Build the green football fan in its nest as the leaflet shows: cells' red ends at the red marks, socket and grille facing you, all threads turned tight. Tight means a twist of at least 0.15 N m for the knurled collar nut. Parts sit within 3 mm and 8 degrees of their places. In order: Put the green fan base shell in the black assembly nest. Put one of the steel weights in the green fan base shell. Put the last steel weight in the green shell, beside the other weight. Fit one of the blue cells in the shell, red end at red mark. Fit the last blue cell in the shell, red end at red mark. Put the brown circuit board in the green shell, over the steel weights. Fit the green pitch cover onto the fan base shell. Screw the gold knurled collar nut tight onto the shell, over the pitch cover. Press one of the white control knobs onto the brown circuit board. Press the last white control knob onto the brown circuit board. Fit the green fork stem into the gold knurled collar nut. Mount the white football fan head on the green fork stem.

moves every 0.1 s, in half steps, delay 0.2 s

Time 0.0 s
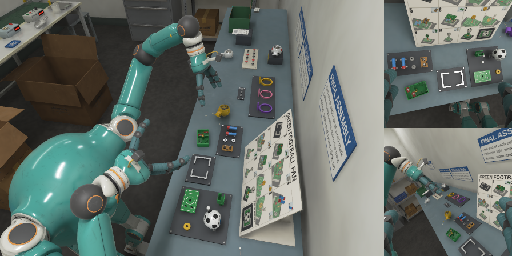C546 R474627359561513578569541440126t500425646i512574647m488574647e441677266 L507643433528591470462482410126t500575645i512426647m488426647e443634487

hold
R500494500 L500494500
R498480502e489472492 L498480502e507492503
R496464501498500498500e480450486 L496464501498500498500e511480508
R493450503e476438487 L496450501e509466506
R496444501e477434492 L496442501e510458500
R496446501500500500500e477438494 L498444502500500498500e506454499
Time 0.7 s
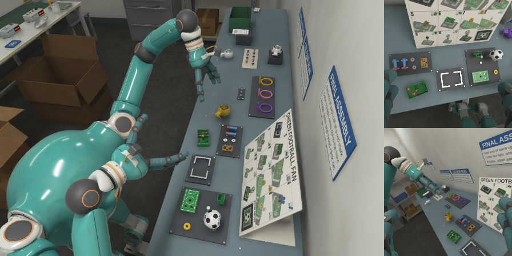C546 R473621360561513578569539440126t500425646i512574647m488574647e439671265 L507637433529591469461482410126t500575645i512426647m488426647e444632488

R498452502e476448495 L498454500e497454504
R498456502500500498500e474452497 L498456500e491450504
R498456502e472450497 L498454502e484442501
R500460500e470452496 L500458502e476438499
R502464498e468458498 L502464500e472434499
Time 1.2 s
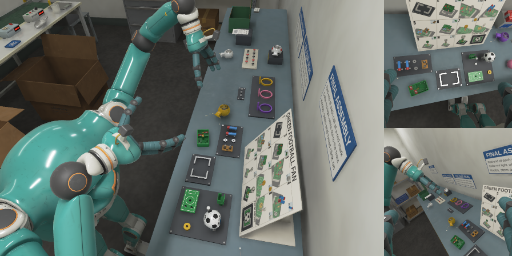C546 R472607360561512578570539440126t500425646i512574647m488574647e433655263 L506623433530590469461482410126t500575645i512426647m488426647e444619488

R505472497500500502500e464464499 L504472499500500502500e468430496
R509484496501500504500e460472498 L507484497e465426493
R513502494e472492497 L509502496501500504500e481454492
R509510496 L509510498
R507508497
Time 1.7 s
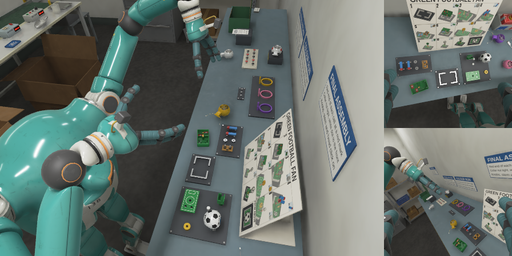C546 R473599360561513578569540440126t500425646i512574647m488574647e423644263 L506615433529591469461482410126t500575645i512426647m488426647e436600487

R500494502500500500500
hold
hold
B499502501
B499506503
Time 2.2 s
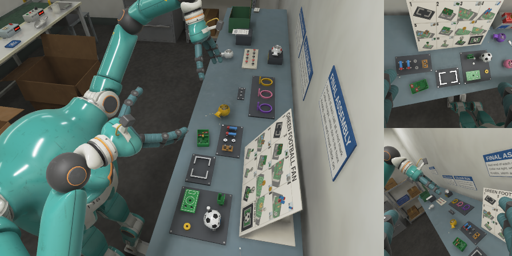C546 R474601359560513579569541440126t500425646i512574647m488574647e422645263 L507616433527591470461482410126t500575645i512426647m488426647e436599486

B498511505
B497516506
B496521508
B495525510
B494528512
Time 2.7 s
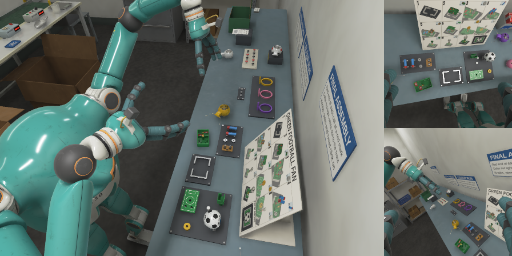C546 R476600366559513579570541441126t500425646i512574647m488574647e424645267 L508616440528591470463482409126t500575645i512426647m488426647e436599491

B494530513
B493532513
B493535514
B492537515
B492538516
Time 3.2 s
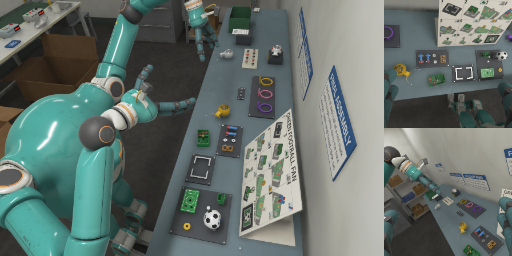C546 R479600387555513582572541444126t500425646i512574647m488574647e432644285 L508616462529591472467482407126t500575645i512426647m488426647e433599509

B492537515
B493536515
B493535515
B493534514
L500500500 B493531513
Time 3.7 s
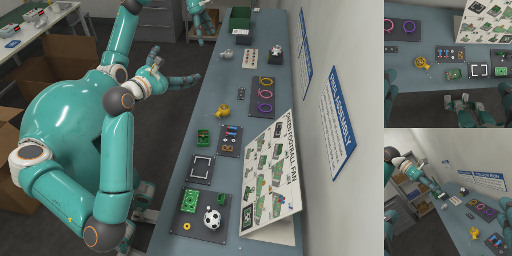C546 R482600413551513585575541449126t500425646i512574647m488574647e441644309 L506616490531591473472482406126t500575645i512426647m488426647e429599533

B494528511
B495524510
B496520508
B497516507
B498512505
